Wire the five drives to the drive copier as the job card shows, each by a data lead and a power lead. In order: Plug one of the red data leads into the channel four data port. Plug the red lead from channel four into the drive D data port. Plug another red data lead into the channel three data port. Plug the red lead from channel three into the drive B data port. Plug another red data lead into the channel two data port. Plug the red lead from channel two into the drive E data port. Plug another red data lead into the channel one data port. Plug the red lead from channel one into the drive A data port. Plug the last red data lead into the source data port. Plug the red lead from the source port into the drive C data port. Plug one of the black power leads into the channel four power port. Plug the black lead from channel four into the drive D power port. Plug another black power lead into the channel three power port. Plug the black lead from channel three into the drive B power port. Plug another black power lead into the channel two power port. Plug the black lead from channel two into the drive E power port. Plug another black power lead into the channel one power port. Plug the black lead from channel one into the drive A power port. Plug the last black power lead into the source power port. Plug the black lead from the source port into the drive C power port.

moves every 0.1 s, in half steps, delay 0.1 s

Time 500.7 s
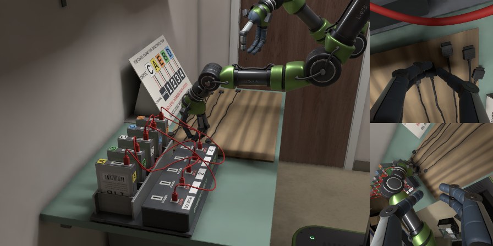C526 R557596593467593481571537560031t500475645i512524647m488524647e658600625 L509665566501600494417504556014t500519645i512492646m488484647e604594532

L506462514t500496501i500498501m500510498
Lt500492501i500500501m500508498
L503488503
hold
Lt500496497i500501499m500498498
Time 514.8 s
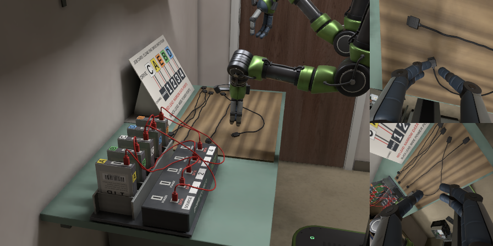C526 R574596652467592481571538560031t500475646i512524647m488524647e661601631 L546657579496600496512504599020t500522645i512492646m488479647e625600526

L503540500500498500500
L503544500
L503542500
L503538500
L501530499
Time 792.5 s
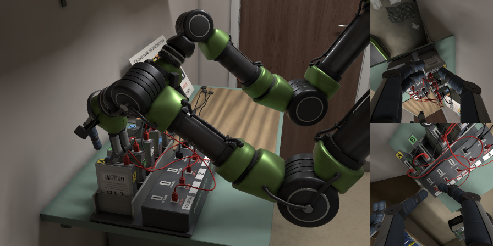C526 R488607469485599503578510562034t500484646i512521647m488550646e577602485 L457612440482594530423467555027t500522646i512479647m488479646e555607395

R628528452475496523500 L509538467454496478500
R627526453475494523500 L514536469457496475500
R615522459476496519500 L515532470461492476500
R601518465480496514500 L514526474470492479500
R568510476486498509500 L511518483480492486500
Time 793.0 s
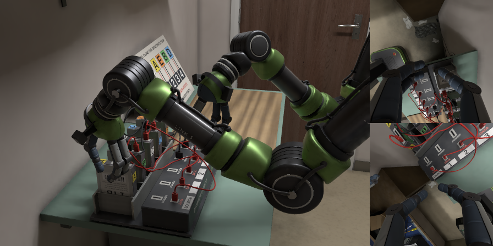C526 R514612458469594484572534560034t500484646i512521647m488550646e613617488 L459620432498600499418499557027t500522646i512479647m488479646e549602399

R537506488
L503502497496498496500
L501500499
hold
hold
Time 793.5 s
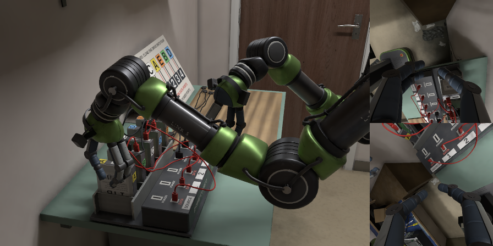C526 R518613456467592481571538560034t500484646i512521647m488550646e619618488 L460622431502600494417505556027t500522646i512479647m488479646e548601400

R503494500 L503492500
R503480500e496482499 L503480500e499482501
R503462500e496464499 L503462500e499464501
R503444500e494450500 L503444500e497448500
R503434500e490444499 L503434500e496442501
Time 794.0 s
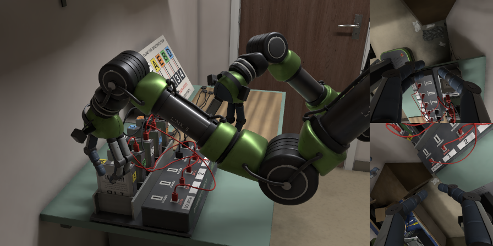C526 R518610456467592481571537560034t500484646i512521647m488550646e619616488 L460618431502600494417505556027t500522646i512479647m488479646e548599400

R503434500e490444499 L503434500e496442501
R503440500e494444500 L503440500e497444500
R503456500e504446501 L503454500e501446499
R503474500e507462501 Le503462500
hold
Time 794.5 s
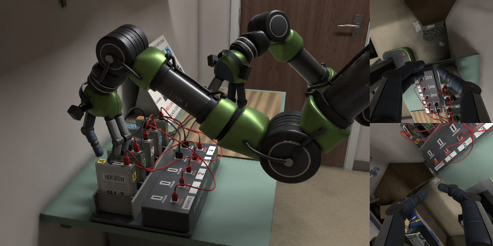C526 R518598456467593481571537560034t500484646i512521647m488550646e619603488 L460606431502600494417504556027t500522646i512479647m488479646e548586400

hold
hold
hold
B500498500
B500493500
B500485500
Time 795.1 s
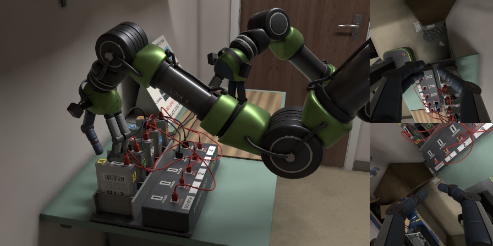C526 R518597456467593481571537560034t500484646i512521647m488550646e619602489 L460606431502600494417505556027t500522646i512479647m488479646e548586401

B500476500
B500469500
B500462501
B499456501
B499449501
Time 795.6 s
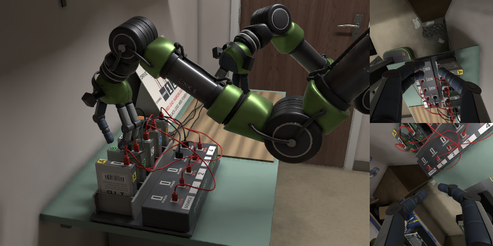C526 R523597471467593481571537560034t500484646i512521647m488550646e623602501 L464606446502600494417505555027t500522646i512479647m488479646e552586414

B500444500
B500440500
B499437501
B499434501
B500431501
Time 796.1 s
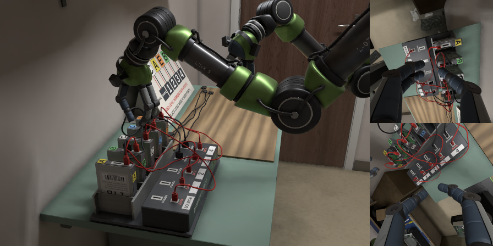C526 R531597501467593481571537560034t500484646i512521647m488550646e631602530 L473606476502600494417505555027t500522646i512479647m488479646e561586442

B500430500
B499429501
B499430501
B499431501
B500434500
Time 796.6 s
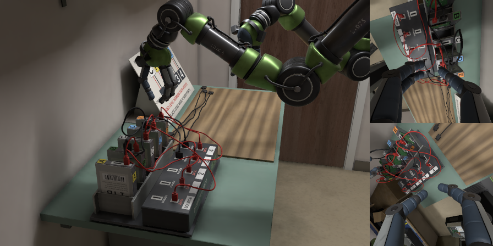C526 R543597541467592481570538560034t500484646i512521647m488550646e643602573 L484606515502600494417505555027t500522646i512479647m488479646e573586485

B500437500
B500442501
B499446501
B499451500
B500457500
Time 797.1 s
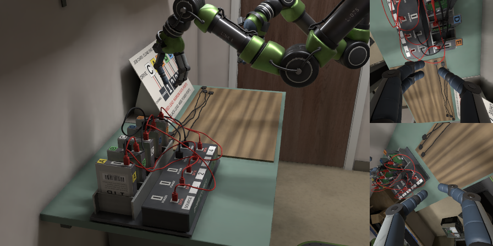C526 R550597568467592481570538560034t500484646i512521647m488550646e650602598 L492606542502600494416505555027t500522646i512479647m488479646e580586509

B500464501
B500471501
B500479500
B500487500
B500494500
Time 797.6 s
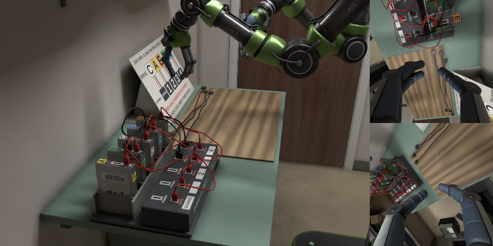C526 R555597584467592480570538560034t500484646i512521647m488550646e655602615 L496606558502600494416505555027t500522646i512479647m488479646e585586527

hold
hold
hold
hold
hold
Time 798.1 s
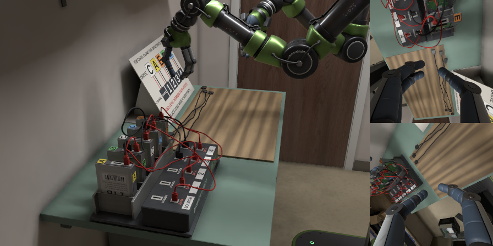C526 R555597583467593481570537560034t500484646i512521647m488550646e655602617 L496606558502600494416505555027t500522646i512479647m488479646e585586528

L509528528501498499500t500504500i500497500m500497500
L513560552t500507500i500493500m500493500
L518588570503498497500
L518598576503500497500
L515604573504502499500
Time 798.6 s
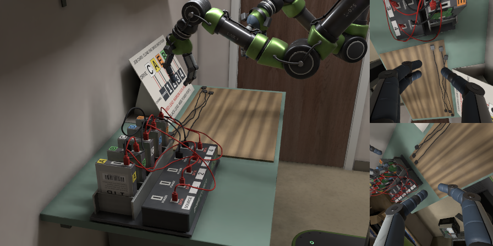C526 R555597584467593481570537560034t500484646i512521647m488550646e655602617 L498615566503600495416505554039t500529646i512473647m488473646e587587530

L515608571503504500500
L516612563504506501500
L516614555504506501500
L513620538506504503500
L510620518504502504500
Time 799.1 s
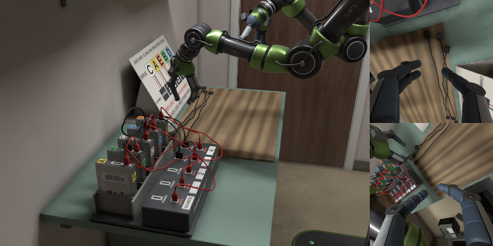C526 R555597584467593481570537560034t500484646i512521647m488550646e655602617 L501638579504600497418505556041t500529646i512472647m488472646e591588533

L503614483500498506500
L494600449497494506500
L486574422493492504500
L485548415493490502500
L488524435494492503500
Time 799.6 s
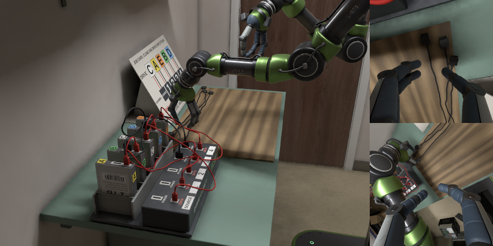C526 R555597584467592481570537560034t500484646i512521647m488550646e655602617 L500659573502600496416504554041t500529646i512472647m488472646e592589532

hold
hold
hold
hold
hold
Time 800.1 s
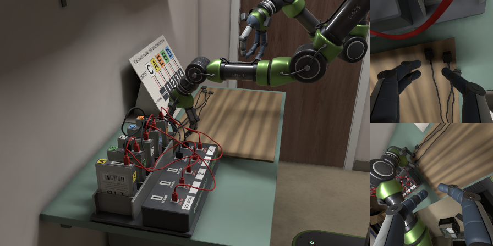C526 R555597584467592481570537560034t500484646i512521647m488550646e655602617 L498661567501600494415504552041t500529646i512472647m488472646e592590529

hold
hold
L501496499
hold
L500498500
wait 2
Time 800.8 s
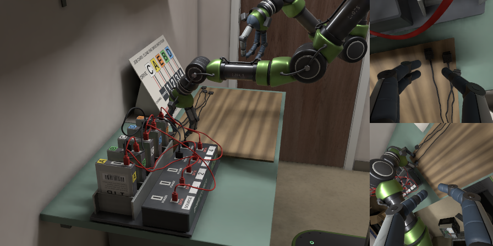C526 R555597584467592481570537560034t500484646i512521647m488550646e655602617 L498661567501600494415504552041t500529646i512472647m488472646e592590529

hold
Lt500493500i500509500m500507500
Li500516501
Li500517500
Li500513499
hold
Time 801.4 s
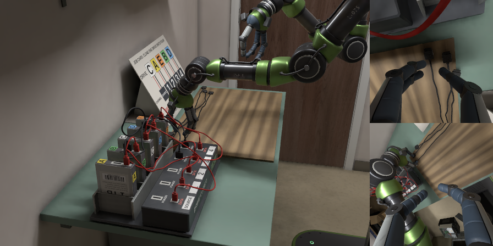C526 R555597584467593481570537560034t500484646i512521647m488550646e655602617 L498661567501600494415504552025t500523646i512484648m488478646e592590529

hold
hold
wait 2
L498514479500506500500
L495532462501512499500
L492542456501512499500
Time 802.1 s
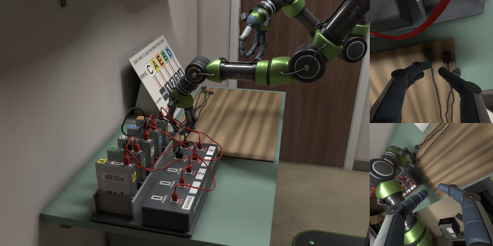C526 R555597584467592481570537560034t500484646i512521647m488550646e655602617 L498662565501600494415504553020t500522646i512491646m488479646e592590528

L494540466
L497530480
L501520490
L503512497
L503510500
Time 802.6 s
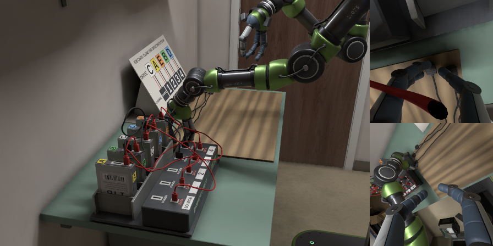C526 R555597584467593481570537560034t500484646i512521647m488550646e655602617 L496669560501600495418504557020t500522646i512491646m488479646e590589527

L503508500
Li500500501
Li500500502
Li500499503
Li500498503
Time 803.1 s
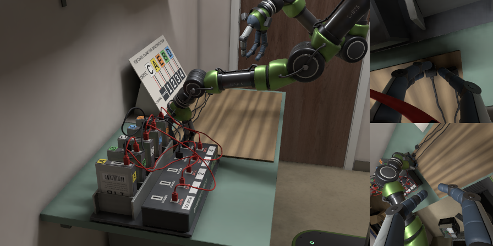C526 R555597584467592481570537560034t500484646i512521647m488550646e655602617 L496669560501600495418504557020t500522646i512493646m488479646e589588527

hold
Li500497502
Li500496502
R500500500 Li500496501
Li500495500
hold
Li500495500
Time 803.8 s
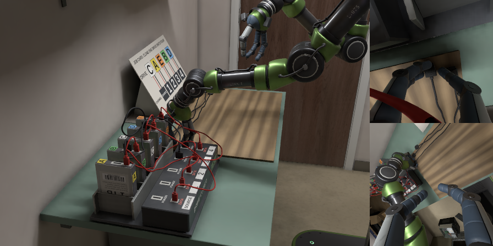C526 R555597584467593481570537560034t500484646i512521647m488550646e655602617 L496669560501600494418504557020t500522646i512492646m488479646e589588527

Li500495501
Li500496502
Li500497504
Li500500504
Lt500494500i500502503m500505500
Li500501503
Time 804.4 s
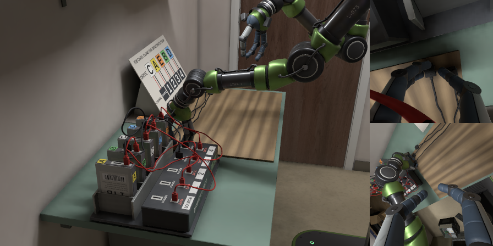C526 R555597584467592481570537560034t500484646i512521647m488550646e655602617 L496669560501600495418504557020t500522646i512492647m488479646e589588527

Lt500495500
Lt500497500i500499501m500503500
Lt500495499i500498499m500505500
Lt500494499i500496497m500507500
Lt500493498i500494497m500508499
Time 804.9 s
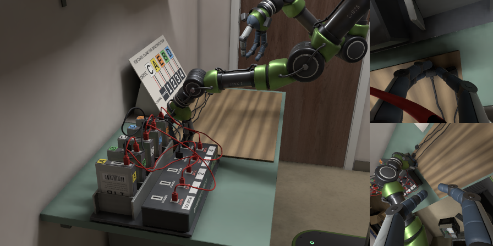C526 R555597584467593481570537560034t500484646i512521647m488550646e655602617 L496669560501600494418504557012t500516646i512492647m488482648e589588527

Lt500492498i500495497m500509498
R503498500 Li500497500m500511496
hold
hold
L506496500
L506490500
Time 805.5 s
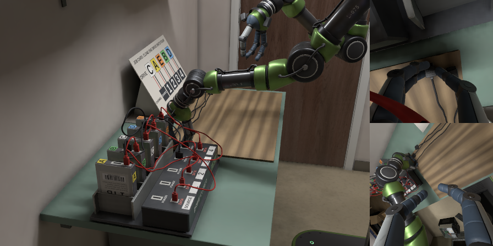C526 R555597584467592481570537560034t500484646i512521647m488550646e655602617 L496670560501600495418504557013t500516646i512488645m488482648e589588527

L506484500
L501478501
L503472506
L504464510
L506460514
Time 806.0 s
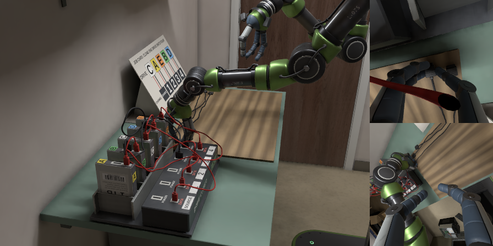C526 R554597584467593481570537560034t500484646i512521647m488550646e655602617 L496667560501600495418504557013t500515646i512488645m488482648e590589527

L507458515
L506470511
L504482507
hold
hold
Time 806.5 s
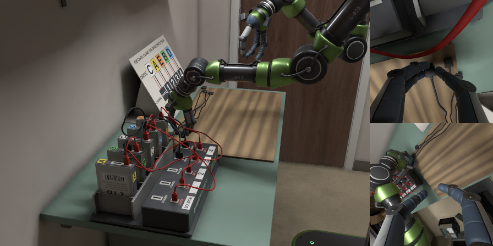C526 R554597584467593481570537560034t500484646i512521647m488550646e655602617 L497660562501600495418504557013t500515646i512488645m488482648e592590527

hold
Rt500491500i500503500m500495500 L501462501499502501500
Rm500487500 L507428504499504501500
Rm500487501 L524400518500514503500
Rm500487500 L546396533504524501500
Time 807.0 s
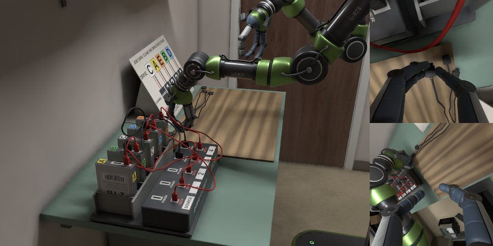C526 R554597584467593481570537560039t500477646i512523647m488542646e655602617 L497654563500600494419504558013t500515646i512488645m488482648e593590527

Rm500488500 L566402544514530503500
Rm500488500 L580412550524530501500
Rt500503499i500497499m500499500 L591422547538524498500
Rt500510497i500492498m500497499 L597428541549516495500
Rt500499500i500501500m500496500 L599432533558510489500
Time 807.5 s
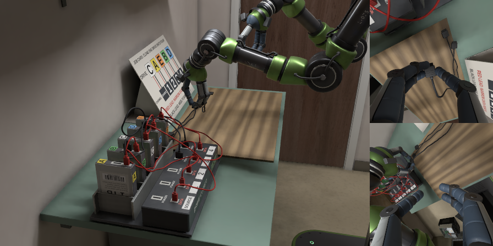C526 R555597584467592481570537560032t500477645i512523646m488529647e655602617 L511635572499600509430493571013t500515646i512488645m488482648e602595525

Ri500503501 L601436525562504488500
L602438521565502485500
L603438517566502486500
L603438514563502486500
L599440513562500488500
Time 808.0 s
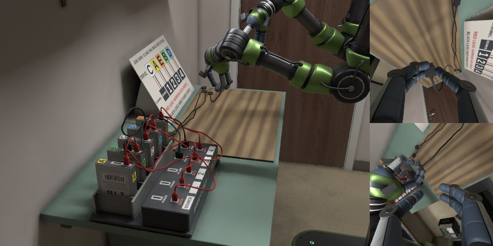C526 R554597584467593481570537560032t500475645i512524647m488524647e655602617 L534621578508585553431466564013t500515646i512488645m488482648e622602516

L586446509554500488500
L572456506544500489500
R503500500 L547470504528500494500
hold
L510494501
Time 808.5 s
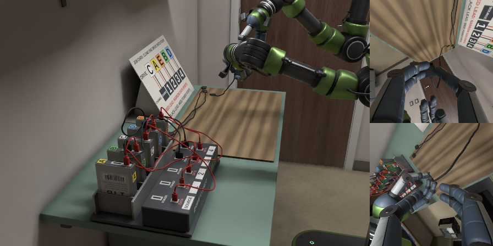C526 R555597584467592481570537560032t500475645i512524647m488524647e655602617 L547612580512567574428454553013t500515646i512488645m488482648e635603512

hold
R503498500
hold
hold
hold
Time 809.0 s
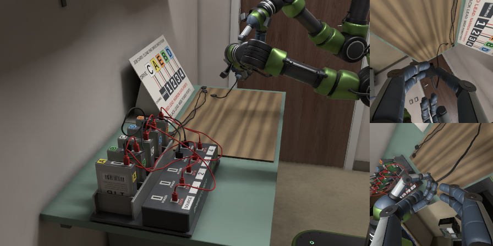C526 R555597584467593481570537560032t500475645i512524647m488524647e655602617 L547612580512566574428454553013t500515646i512488645m488482648e635603512

R504498499 L504500501
hold
hold
L503500500
hold
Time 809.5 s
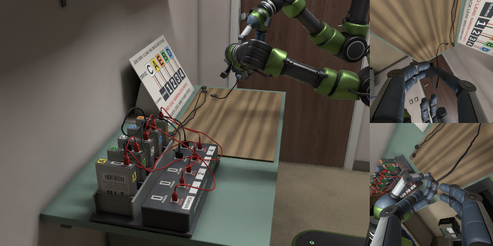C526 R555597583467593481570537560032t500475645i512524647m488524647e655602617 L547613580512566574428454553013t500515646i512488645m488482648e635603512

hold
hold
hold
hold
hold
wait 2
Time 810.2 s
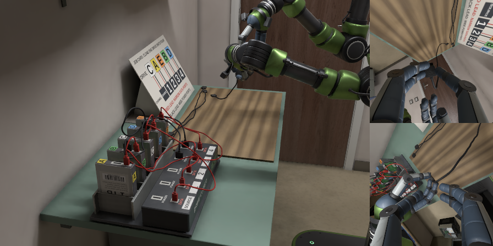C526 R555597583467593481570537560032t500475645i512524647m488524647e655602617 L547613580512566574428454553013t500515646i512488645m488482648e636603512

hold
hold
hold
hold
hold
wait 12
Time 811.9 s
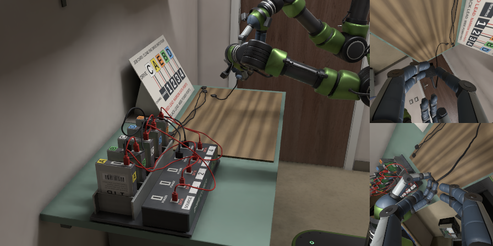C526 R555597583467593481570537560032t500475645i512524647m488524647e655602617 L547613580512566574428454553013t500515646i512488645m488482648e636603512

hold
hold
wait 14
R497520497
R491542494
R487562493
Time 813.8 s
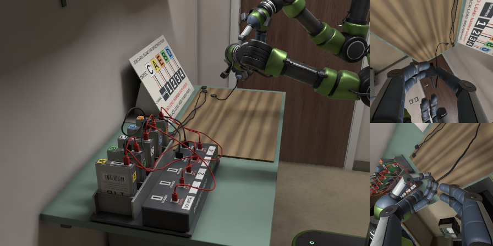C526 R555598583467592481570538560032t500475645i512524647m488524647e655602617 L547613580512566574428454553013t500515646i512488645m488482648e636603512

R484566493
R486556495
R489544494
R493528496
R497518497
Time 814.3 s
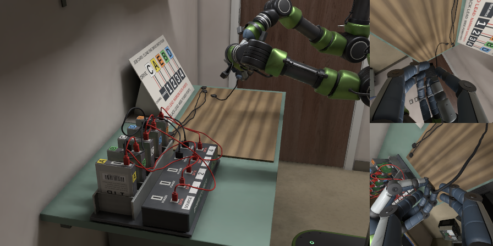C526 R551609582467593481570537560032t500475645i512524647m488524647e658602617 L547613580512566574428454553013t500515646i512488645m488482648e636603512

hold
hold
hold
hold
hold
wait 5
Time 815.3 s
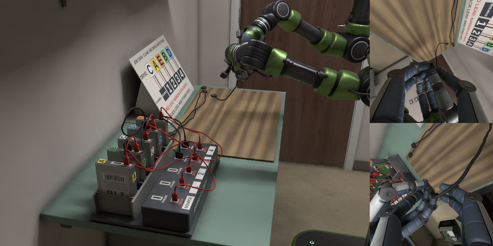C526 R551612582467593481570537560032t500475645i512524647m488524647e659602617 L547613580512566574428454553013t500515646i512488645m488482648e636603512

hold
hold
hold
hold
hold
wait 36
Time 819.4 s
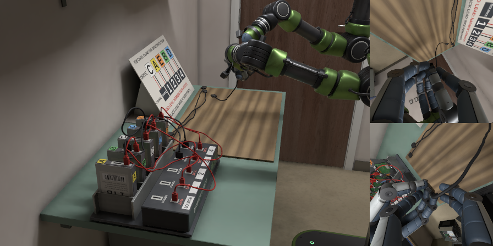C526 R551612582467593481570537560032t500475645i512524647m488524647e659602617 L547613580512566574428454553013t500515646i512488645m488482648e636603512

hold
Rt500519499i500481498
Rt500528493i500473489
Rt500526492i500473488
Rt500518492i500480488
Rt500527485i500476485
Rt500530482
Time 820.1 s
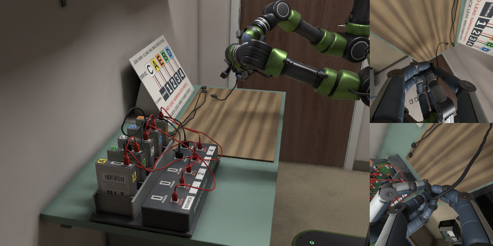C526 R551612582467592481570538560006t500493643i512508643m488524647e659602617 L547613580512566574428454553013t500515646i512488645m488482648e636603512

Rt500528483 L501498499
Ri500473484
Rt500525484i500472483 L500498497500500500500
hold
hold
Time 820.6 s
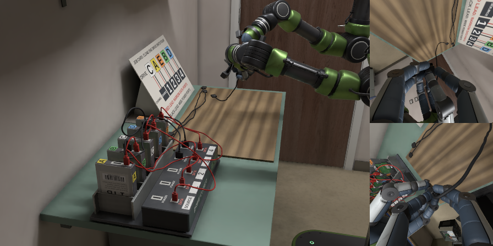C526 R550612581467592481570538560004t500496643i512511643m488525647e659602617 L547613580512566574428454553013t500515646i512488645m488481648e636603512

hold
hold
L500498494t500501500i500502501m500501499
L497498492t500501500i500499500m500501500
L494498483t500501500i500498500m500499500
L491500477t500503500i500496500m500498500
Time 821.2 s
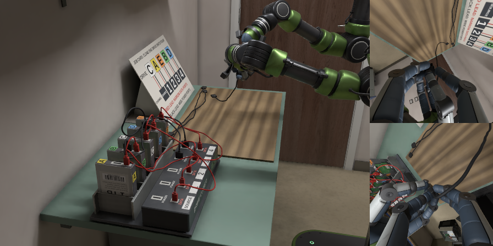C526 R551612582467592481570538560003t500497643i512511643m488525647e659602617 L547613580512566574428454552014t500516646i512489645m488480648e636603512

L491502472t500504500i500495500m500496500
L488502469t500509499i500491500m500493499
L488502469t500515500i500483501m500488499
L488502469t500521500i500476502m500482499
L488502469t500519500i500479501m500484499
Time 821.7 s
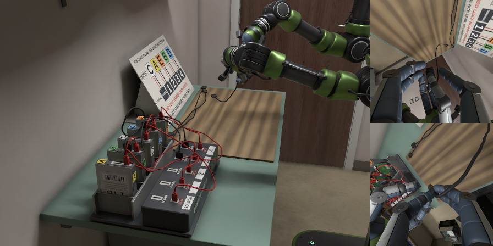C526 R551612582467593481570537560003t500498642i512512644m488524647e659602617 L545613574512566574428454552033t500525646i512478646m488473648e634603512

L490502470i500487500
L493502479
hold
L501500496
hold
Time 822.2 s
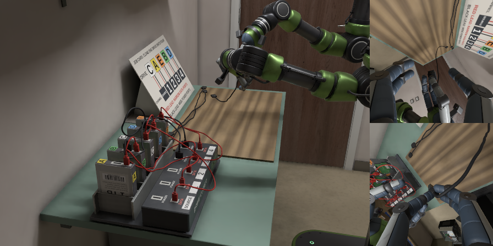C526 R551612582467593481570537560003t500498642i512512644m488524647e659602617 L542614569512566574428454552069t500544646i512458647m488457647e632603512

hold
R466490503508502491500 L502482472486508517500t500492500i500509500m500508500
R429482504517504483500 L503466442474516533500t500488500i500512500m500512500
R398470507522506474500 L502450415461520546500t500488500i500512500m500512500
R387464507526510470500 L502448404457522550500t500488500i500512500m500512500
